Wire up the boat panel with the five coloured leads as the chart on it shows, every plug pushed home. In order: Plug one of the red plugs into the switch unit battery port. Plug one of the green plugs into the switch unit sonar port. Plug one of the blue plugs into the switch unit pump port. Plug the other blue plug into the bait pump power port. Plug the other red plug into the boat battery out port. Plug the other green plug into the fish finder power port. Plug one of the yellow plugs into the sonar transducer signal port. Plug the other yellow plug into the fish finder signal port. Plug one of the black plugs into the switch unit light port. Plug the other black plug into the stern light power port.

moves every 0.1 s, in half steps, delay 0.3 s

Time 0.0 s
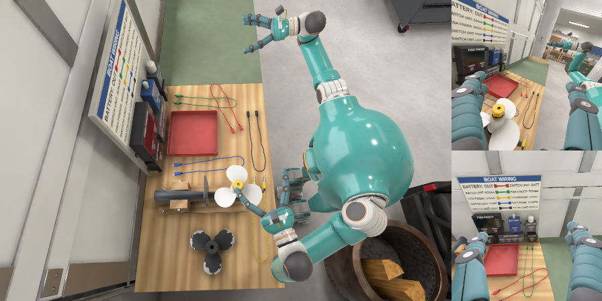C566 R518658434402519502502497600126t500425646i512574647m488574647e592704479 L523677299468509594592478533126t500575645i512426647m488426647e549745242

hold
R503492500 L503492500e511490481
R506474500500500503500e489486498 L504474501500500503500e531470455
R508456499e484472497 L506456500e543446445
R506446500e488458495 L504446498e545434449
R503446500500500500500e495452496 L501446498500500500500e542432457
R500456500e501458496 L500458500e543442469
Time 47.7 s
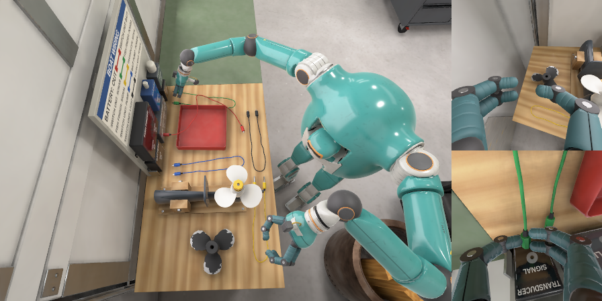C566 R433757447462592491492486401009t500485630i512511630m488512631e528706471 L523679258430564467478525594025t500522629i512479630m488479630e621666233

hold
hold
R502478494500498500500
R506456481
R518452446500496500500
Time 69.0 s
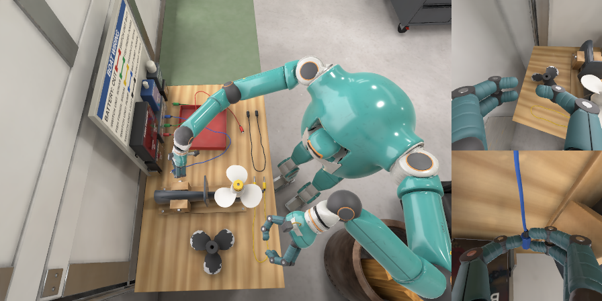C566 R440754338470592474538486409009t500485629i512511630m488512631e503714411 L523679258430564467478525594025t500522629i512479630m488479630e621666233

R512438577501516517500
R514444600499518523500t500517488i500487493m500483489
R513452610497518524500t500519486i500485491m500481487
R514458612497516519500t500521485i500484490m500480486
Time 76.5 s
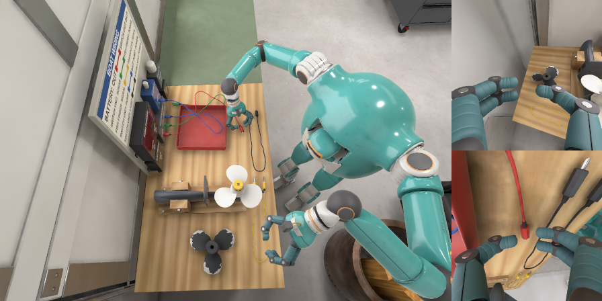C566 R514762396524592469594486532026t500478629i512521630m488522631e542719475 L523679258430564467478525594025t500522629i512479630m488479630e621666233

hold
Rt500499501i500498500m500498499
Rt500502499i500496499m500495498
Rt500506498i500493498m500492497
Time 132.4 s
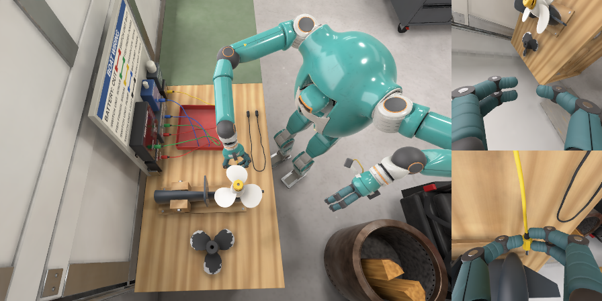C566 R509754340521592467596487525007t500487629i512509631m488513632e500687433 L573685287430563467552577538026t500523629i512479630m488479631e690650304

hold
hold
hold
hold
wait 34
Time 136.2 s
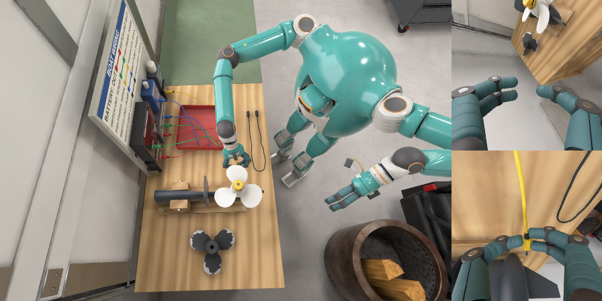C566 R509754340521592467596487525007t500487629i512509631m488513632e500687433 L573686287430563467552577538026t500523629i512479630m488479631e690650304

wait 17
R502492523
R501480548500502500500
R492460570500518500500
R483444578499536502500
R470430572495550506500e488434596
R459426560491556508500e499432587
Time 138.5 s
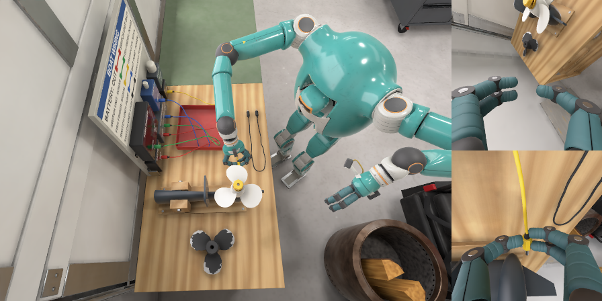C566 R509752345521592466596487524007t500487629i512509631m488513632e499685438 L573686287430563467552577538026t500523629i512479630m488479631e690650304

R451428545488560511500
R446436535487560512500
R440444530485560511500
R431444528482560508500
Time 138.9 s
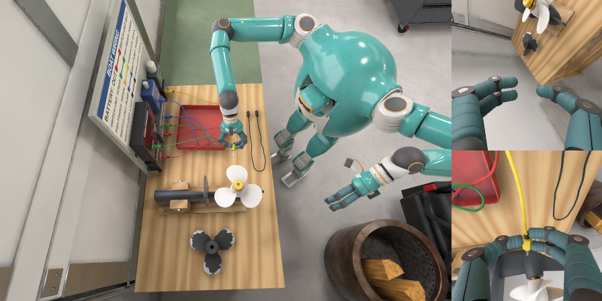C566 R502738360504590457599491491007t500487629i512509631m488513632e496672458 L573685287430563467552577538026t500523629i512479630m488479631e690650304

R421446524482562500500
R407450522482566493500
R395462520486566483500
R389478518491566474500
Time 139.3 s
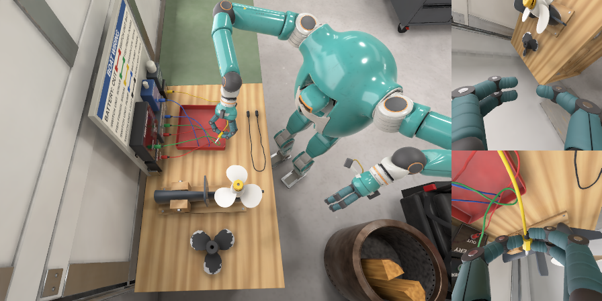C566 R489724367476584451586494449007t500487629i512509631m488513632e498665470 L573686287430563467552577538026t500523629i512479630m488479631e690650304

R385496514495564472500e495500464
R387514511497562473500
R394532509497556482500
R404540507499544492500
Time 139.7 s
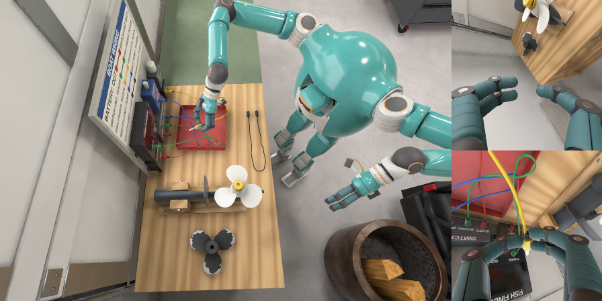C566 R466716373463583458550479416007t500487629i512509631m488513632e498664471 L573685287430563467552577538026t500523629i512479630m488479631e690650304

R425540504500524497500
R448528502500508500500
R472514499
hold
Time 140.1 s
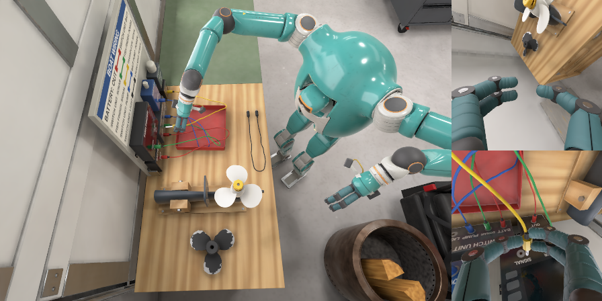C566 R443722375462588471508472404007t500487629i512509631m488513632e496668460 L573685287430563467552577538026t500523629i512479630m488479631e690650304

R500500500
hold
hold
hold
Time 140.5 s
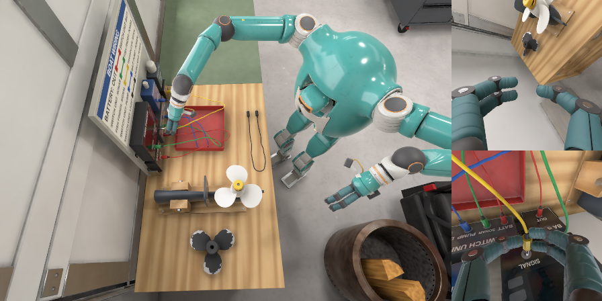C566 R436726375461588473505472404007t500487629i512509631m488513632e496671456 L573685287430563467552577538026t500523629i512479630m488479631e690650304

hold
hold
hold
hold
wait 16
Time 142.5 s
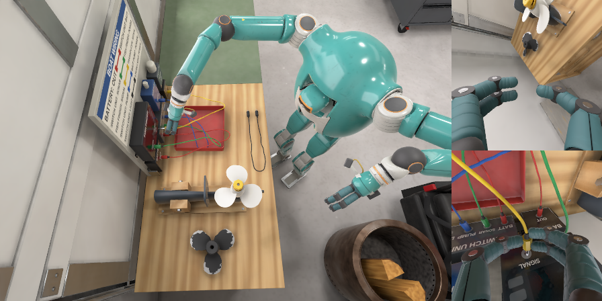C566 R436726375461588473505472404007t500487629i512509631m488513632e496671456 L573686287430563467552577538026t500523629i512479630m488479631e690650304

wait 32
R490506499
R480512499
R476510497
R473502498
R473500500
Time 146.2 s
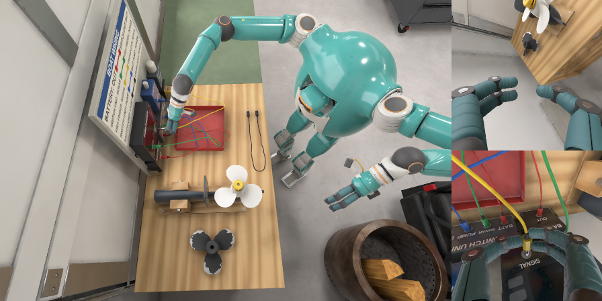C566 R435726376461588473505472404007t500487629i512509631m488513632e496671455 L573685287430563467552577538026t500523629i512479630m488479631e690650304

R474500499
R470500498
R467500498
R464500498499500502500
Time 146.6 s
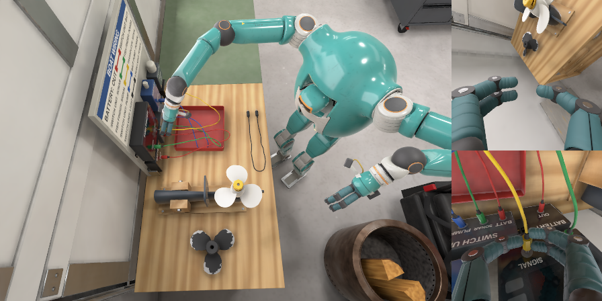C566 R430727375461588473505472404007t500487629i512509631m488513632e496673451 L573685287430563467552577538026t500523629i512479630m488479631e690650304

R466500500
R469498499
R470498501
R477498502
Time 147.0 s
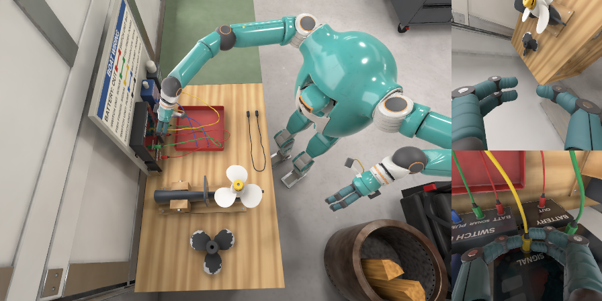C566 R426727375462588473505473404007t500487629i512509630m488512631e497675447 L573685287430563467551577538026t500523629i512479630m488479631e690650304

R483498501
R486498501
hold
hold
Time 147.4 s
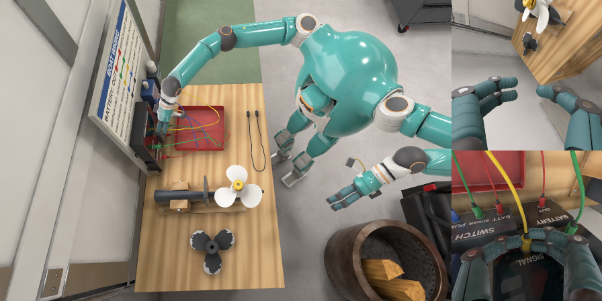C566 R426728375462588472505472404007t500487629i512509630m488512631e497675447 L574685287430563467551577538026t500523629i512479630m488479631e690650304

Ri500482488
Rt500516488i500489492m500485490
Rt500503496i500502498m500498497
Rt500493500i500511500m500508499
Rt500491501i500513501m500510500
Rt500491502i500512502m500510501
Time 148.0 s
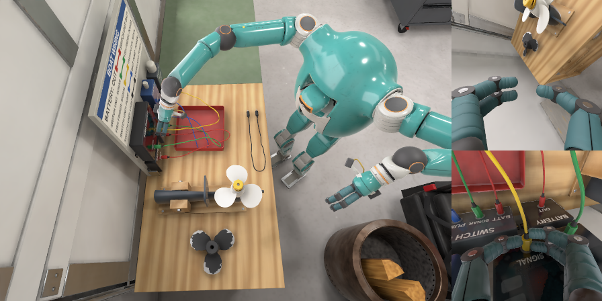C566 R426728375461588472505472404007t500486629i512509630m488512631e497675447 L573685287430563467551577538026t500523629i512479630m488479631e690650304

Rt500495501i500506501
Rt500499500i500501500m500508503
R500498500i500499500m500507503
R517490504501502498500e500480518
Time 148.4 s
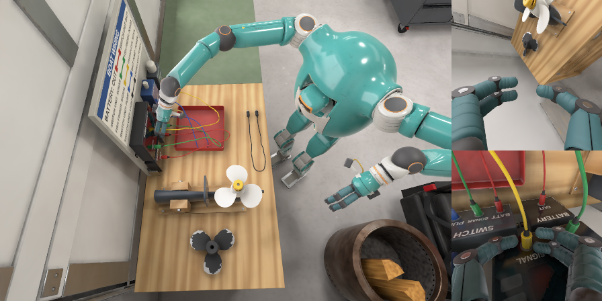C566 R424727375461588472505472404025t500478629i512522630m488517628e497675447 L573685287430563467552577538026t500523629i512479630m488479631e690650304

R542480513500506497500m500505503
R574478525497518495500m500499500
R596484533494532492500m500497499
R606494537490538494500m500496499
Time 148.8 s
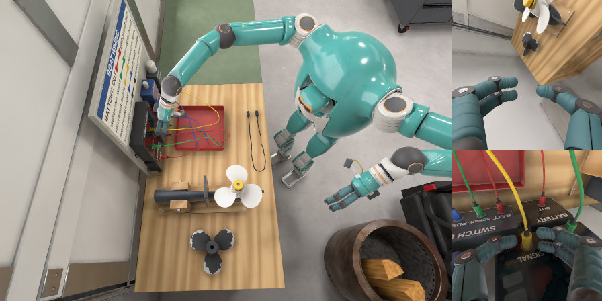C566 R427726376461588473504472404028t500477629i512521630m488524631e497674449 L573686287430563467552577538026t500523629i512479630m488479631e690650304

R608502538484536497500
R609510542480536499500e511486576
R612516545477536499500e513488570
R617520546479538497500e512494556
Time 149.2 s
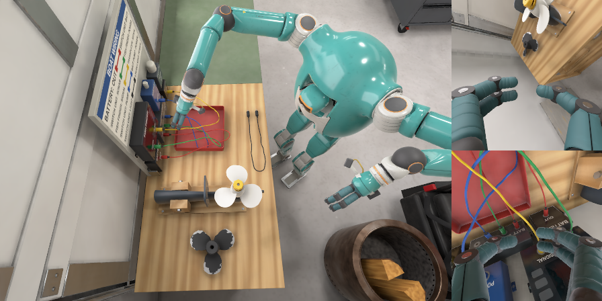C566 R447723383458587476482466408027t500477629i512521630m488522631e497667464 L573686287430563467552577538026t500523629i512479630m488479631e690650304

R615524544482538493500e510500535
R614524543489540488500
R611526543499544483500
R611528540507546480500
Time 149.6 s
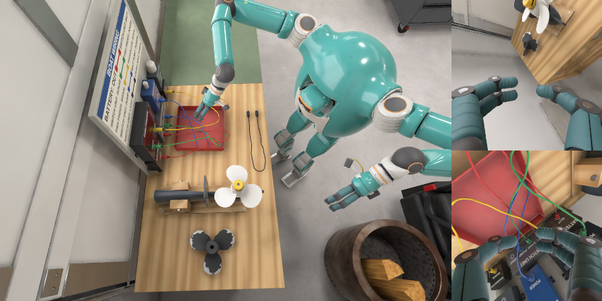C566 R472727392452584474458452423027t500477629i512521630m488521631e499665479 L573685287430563467552577538026t500523629i512479630m488479631e690650304

R609528539515548476500
R605528538519550475500e488506431
R597530534524552476500e488508426
R593532533527552478500
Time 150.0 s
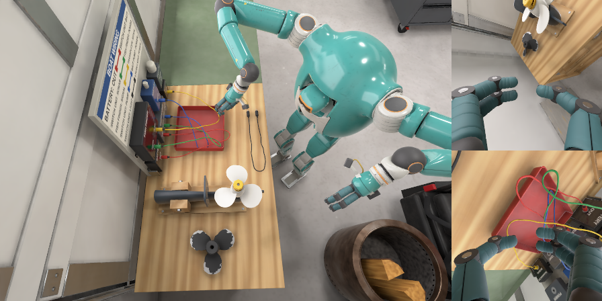C566 R496733401456589489430458442026t500477629i512521630m488521631e499666479 L573686287430563467552577538026t500523629i512479630m488479631e690650304

R593538533529552482500
R589548532526550488500
R583560530522548493500
R560560523515534498500
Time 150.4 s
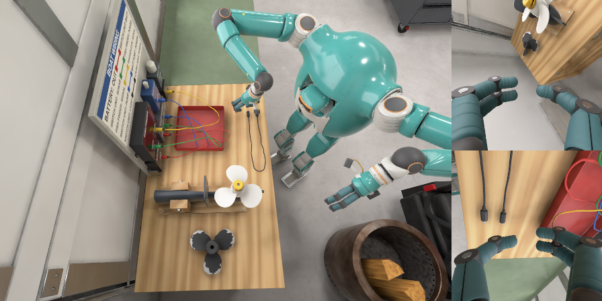C566 R518740410473595518407480468026t500477629i512521630m488521631e496669463 L573686287430563467552577538026t500523629i512479630m488479631e690650304

R532554512506514500500
R513538506
hold
R500502500
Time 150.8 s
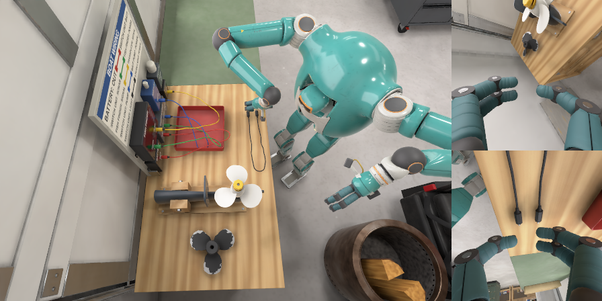C566 R534752416485592537401486494026t500477629i512521630m488521631e496680450 L573686287430563467552577538026t500523629i512479630m488479631e690650304

hold
hold
hold
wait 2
R498498499
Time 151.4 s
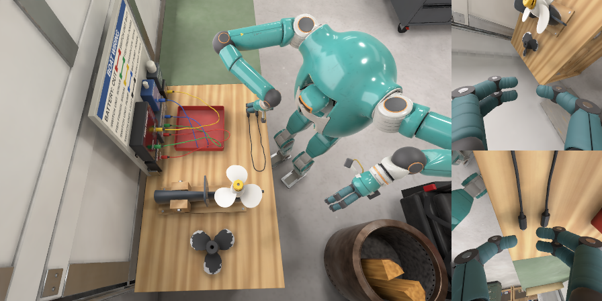C566 R535756416486592537401487495026t500477629i512521630m488521631e496683449 L573686287430563467552577538026t500523629i512479630m488479631e690650304

hold
R500500500
hold
R500504500
R501516496
R502528494
R503536497
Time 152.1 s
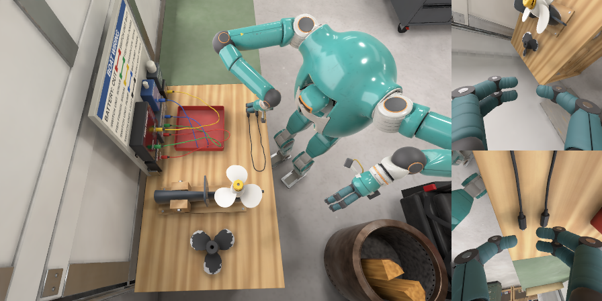C566 R534756416486592537401487495026t500477629i512521630m488521631e496683449 L573686287430563467552577538026t500523629i512479630m488479631e690650304

R500538497
R501534498e502516494
R501526498
R500514500
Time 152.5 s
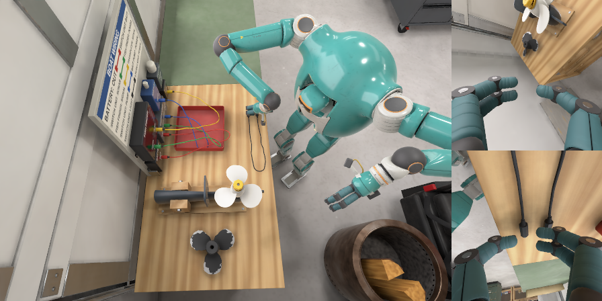C566 R535761415486592537401487494026t500477629i512521630m488521631e497687448 L573686287430563467552577538026t500523629i512479630m488479631e690650304

hold
Rt500500501
hold
Rt500501500i500498500m500498499
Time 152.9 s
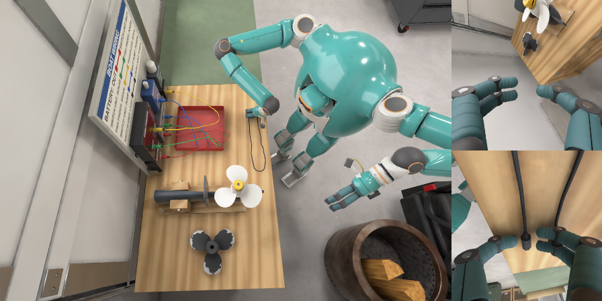C566 R535766415485592537401486494026t500478629i512521630m488521631e497690447 L573685287430563467552577538026t500523629i512479630m488479631e690650304

R500506500t500504499i500496499m500496498
R500508500t500505498i500495498m500495498
Rt500503499i500496499m500497499
R500506503t500501500i500498500m500500501
Rt500499502i500500502m500502501
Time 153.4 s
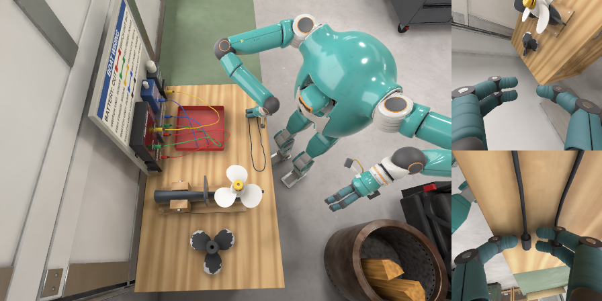C566 R535766415485592537401486494024t500479628i512521630m488520630e497690447 L573686287430563467552577538026t500523629i512479630m488479631e690650304

Rt500498502i500501502
Rt500497502
Ri500502502m500502501
hold
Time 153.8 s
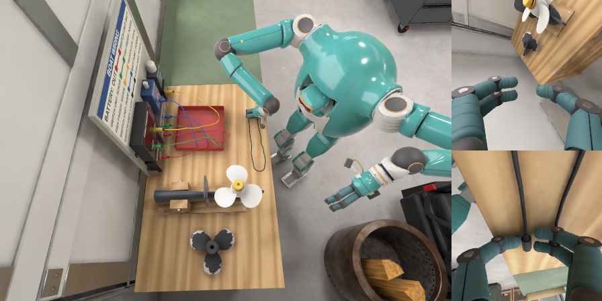C566 R535767415485592537401486494018t500482627i512518628m488517630e497690447 L573686287430563467552577538026t500523629i512479630m488479631e690650304

Rt500497502
R500506506
R501504508
hold
Rt500497502
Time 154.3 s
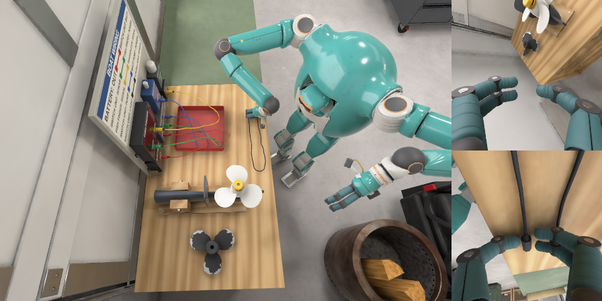C566 R535767415485592537401486494020t500482627i512518628m488520631e497690447 L573686287430563467552577538026t500523629i512479630m488479631e690650304

R502506504
hold
Rt500501501i500498501m500495499
Rt500509497i500492498m500489496
Rt500516491i500485494m500483491
Rt500519488i500482492m500482490
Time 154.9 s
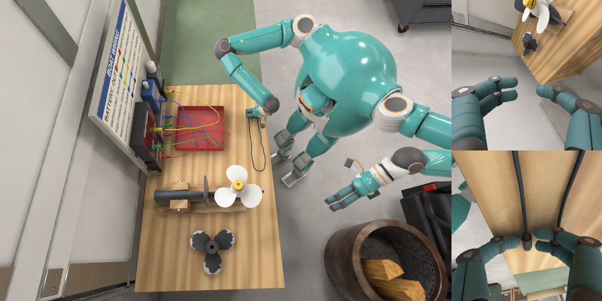C566 R535767415485592537401486494021t500481627i512519628m488520631e497690447 L573686287430563467552577538026t500523629i512479630m488479631e690650304

R500498503i500487495
R500484503t500518489i500487495m500482491
R499470502t500519488i500487495
R498458499t500517490i500489496m500483492
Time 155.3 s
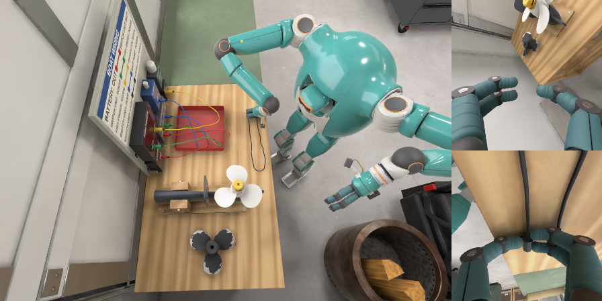C566 R535767415485592537401487495009t500487626i512511626m488514629e497690447 L573686287430563467552577538026t500523629i512479630m488479631e690650304

R500456500t500515491i500490496m500484493
R500462500i500489495
R500474500t500516490m500484492
R500486500
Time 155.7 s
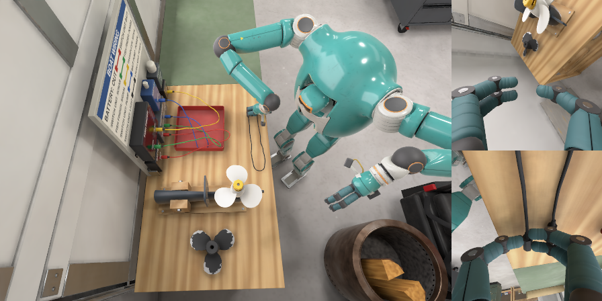C566 R535761416486592537401487494007t500487628i512510628m488514630e497687448 L573685287430563467552577538026t500523629i512479630m488479631e690650304

hold
hold
R494478500500496500500t500516489i500488494m500483491
R486452501500490500500
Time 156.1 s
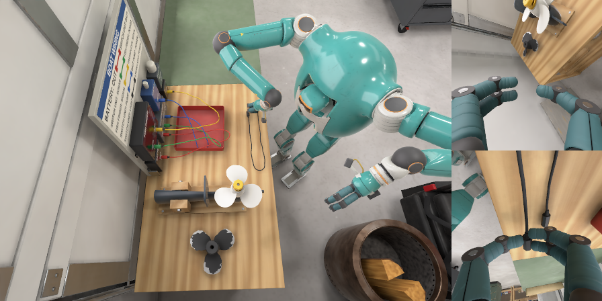C566 R535755416486592537401487494007t500487629i512510629m488513631e496683449 L573685287430563467552577538026t500523629i512479630m488479631e690650304

R463432503503474500500
R442422505504456498500e500428540
R420426507504448498500e507414556
R403440508504444498500e511430570
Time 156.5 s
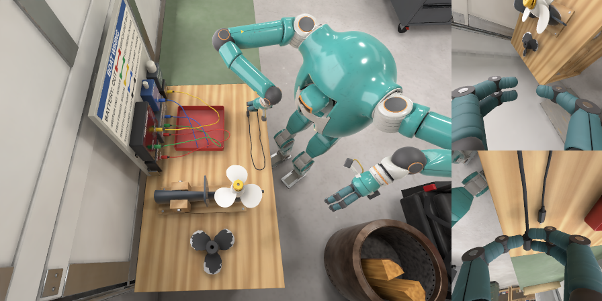C566 R533750416484592536401487491007t500487629i512510629m488513632e496679450 L573685287430563467552577538026t500523629i512479630m488479631e690650304

R391456509504442498500e511458579
R389474509507442498500t500518487i500487492m500482489e510480577
R384484508506444500500t500517488i500488493m500483490
R383496510504446501500t500518487i500487492m500482489
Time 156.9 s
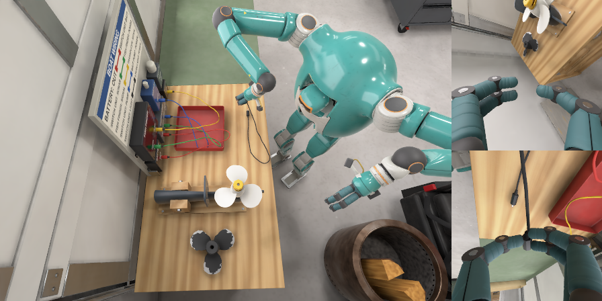C566 R516734417472591531411488456007t500487630i512510629m488513632e497663462 L573685287430563467551577538026t500523629i512479630m488479631e690650304

R383512510504446501500t500520485i500485491m500480488
R384520508503446503500t500522483i500484490m500479486
R387532508503446503500t500523482i500483489m500478485
R388542506503448503500
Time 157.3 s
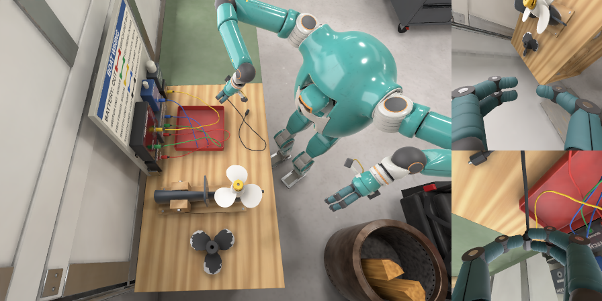C566 R491730419462590521436491423007t500487630i512510629m488513632e500661478 L573685287430563467552577538026t500523629i512479630m488479631e690650304

R391552506502450501500
R397560506502454501500
R404564504502462501500
R411564502500468503500
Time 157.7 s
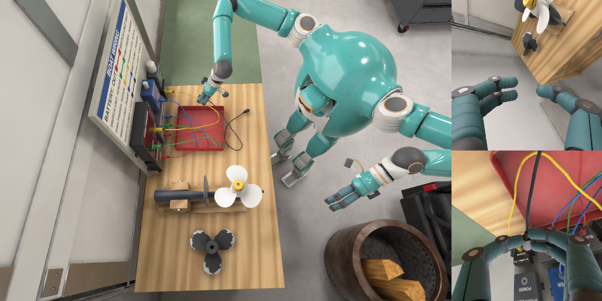C566 R466736421455589508471493405007t500487630i512509629m488513632e502664488 L573685287430563467552577538026t500523629i512479630m488479631e690650304

R429552499500482503500
R452536498
R477518496
R494508498t500522483i500484490m500478486
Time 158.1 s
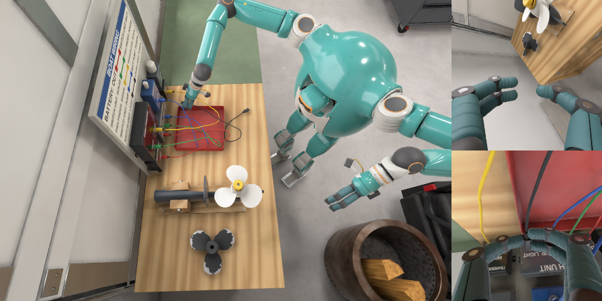C566 R444749423454589496499495400007t500487630i512509629m488513632e501671488 L573685287430563467552577538026t500523629i512479630m488479631e690650304

Rt500519486i500486492m500481489
Rt500517488i500488494m500482490
Ri500488493
R500500500
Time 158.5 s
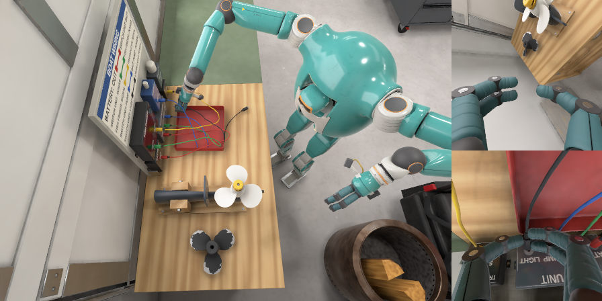C566 R437753422453588495502496400007t500487630i512509629m488513632e500674485 L573685287430563467552577538026t500523629i512479630m488479631e690650304

R493500499500498500500
R480502499
R472504499499498502500
R469504499
